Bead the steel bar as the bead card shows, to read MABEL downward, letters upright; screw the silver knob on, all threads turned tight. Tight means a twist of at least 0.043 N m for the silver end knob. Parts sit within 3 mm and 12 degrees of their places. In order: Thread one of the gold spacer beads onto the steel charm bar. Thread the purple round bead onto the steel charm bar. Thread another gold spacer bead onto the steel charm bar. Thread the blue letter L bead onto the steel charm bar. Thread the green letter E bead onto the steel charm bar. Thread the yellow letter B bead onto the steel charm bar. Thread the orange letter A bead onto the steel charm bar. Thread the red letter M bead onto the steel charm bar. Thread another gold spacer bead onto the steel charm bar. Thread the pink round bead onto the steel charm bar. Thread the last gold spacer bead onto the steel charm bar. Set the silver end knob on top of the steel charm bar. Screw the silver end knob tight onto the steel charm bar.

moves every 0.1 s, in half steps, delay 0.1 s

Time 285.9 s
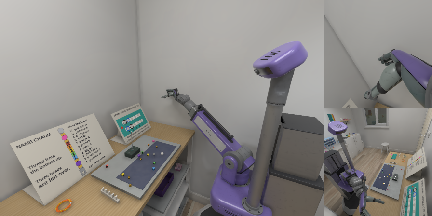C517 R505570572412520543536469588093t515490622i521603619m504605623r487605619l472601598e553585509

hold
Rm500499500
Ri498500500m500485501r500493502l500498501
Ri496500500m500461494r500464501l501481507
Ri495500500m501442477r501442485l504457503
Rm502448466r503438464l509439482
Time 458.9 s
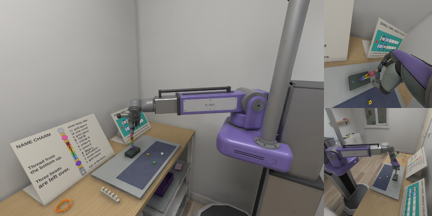C517 R452608465499600499477501597000t518535604i519560604m507532570r492529565l484531556e487556439

R501498498501562498500
R503496499501560498500
R501498498501560498500
R500498500501560498500
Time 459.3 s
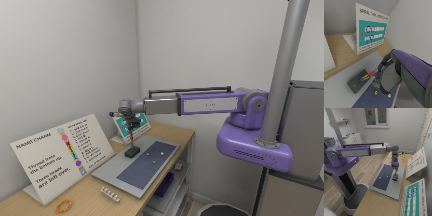C517 R452608464499600500519500598000t517535604i519560604m507532570r492529565l484531556e476556437

R500498500501560498500
R502498501499556497500
R502496501498546499500
R502496501500532500500
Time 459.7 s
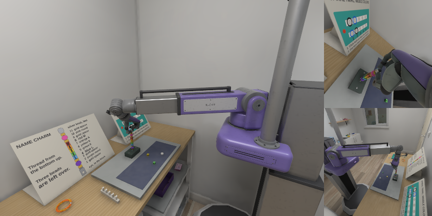C517 R451608464500600500555500583000t515535604i519560604m507532570r492529565l484531556e465556439

R502496501500516500500t506514491m500501499
hold
hold
Rt506511494i502490494
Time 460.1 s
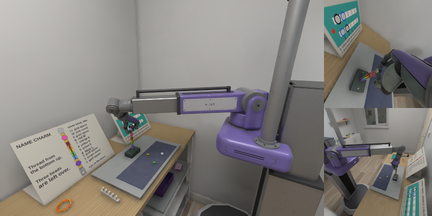C517 R451608464500600500566500575000t514536604i519559604m507532570r492529565l484531556e461556441

Rt502504498i501496498r500500499
Rt500499500i499500500r500500499l500500499
Ri500501500r499500500l500500499
Rt500498500i499500500r499500500l500500501
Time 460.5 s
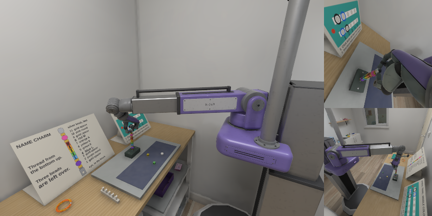C517 R451607464500600500566500575000t513535604i519561605m507533570r492529565l483531555e461556441

Ri500501500r500500501l500500501
Rt500496501i499502500r501500500
Rt501493500i499507501m500500505r500500503l500500502
Rt503493501m500502509l500500508
Rt503496499r499502509l500499509
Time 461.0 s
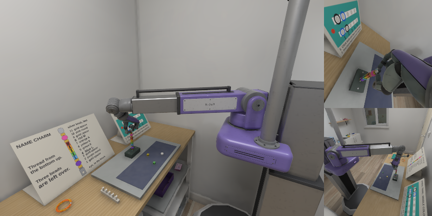C517 R451607464500600500566500575003t513530605i518564605m507533570r492528566l483531556e461556441

Rt503499499m499503509l499501509
Rm499502508r500502506l500501504
R504498499t501499500i500501500m499502507r500501503l500501503
R510492497503496503500t500496500i499505499m500501505r500501503l500501502
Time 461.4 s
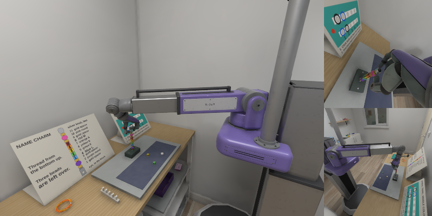C517 R451607464500600500566500575010t517527604i518568606m506535582r491530575l482531566e461556441

R519484494506490506500t499493502i498508500l500501505
R531470490511482512500t499493502i498508500
R540460488512474519500i499505500
R546450490517466525500
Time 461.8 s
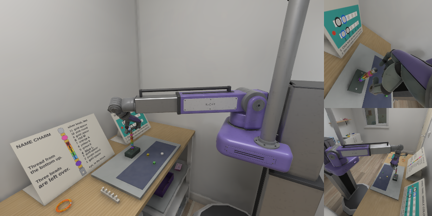C517 R454605463496600503562500579020t516520606i516576605m506536587r491531578l482532569e467554438

R551444492517462529500
R550446496517462531500
R547454497513466530500
R542464502510472525500
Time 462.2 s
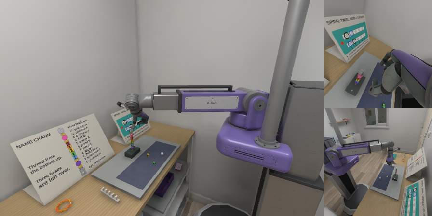C517 R461596462479597510544500590024t516518606i516578605m506536587r491532579l482532570e491548431

R535474504508476520500
R528482503504484514500
R520490503501490509500
R510494501501496504500
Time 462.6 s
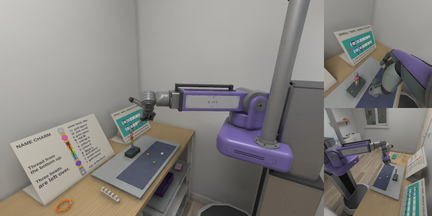C517 R468590462462592510526500597024t516518606i516578605m506536587r491532579l482532570e509546431

hold
hold
hold
hold
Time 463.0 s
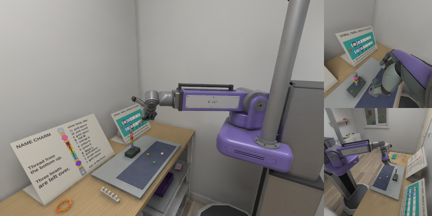C517 R469589462460591510524500597024t516518606i516578605m506536587r491532579l482532570e511546431

hold
hold
hold
hold
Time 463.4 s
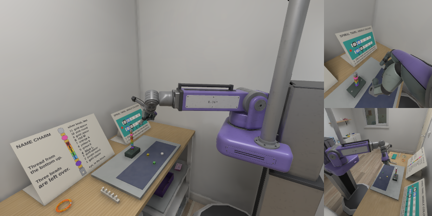C517 R469589462460591510524500597024t516518606i516578605m506536587r491532579l482532570e511546431

hold
hold
hold
hold
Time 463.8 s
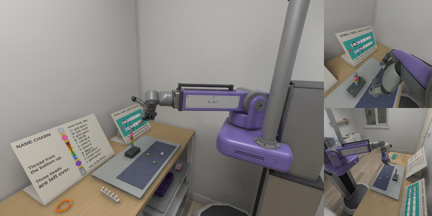C517 R469589462460591510524500597024t516518606i516578605m506536587r491532579l482532570e511546431

done
